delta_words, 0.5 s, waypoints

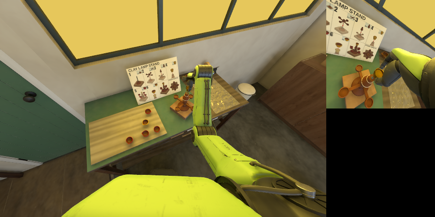R 169 512 521, 0 100 0, 2 0 100, 18, tips 15 24 124, 15 70 125, 7 45 62, -10 43 56. Base. Camera 1585, 0 83 56, 100 0 0

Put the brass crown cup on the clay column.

R left 1 down 13 close 15t501511498i501490498m500499501r500500500 B500500500
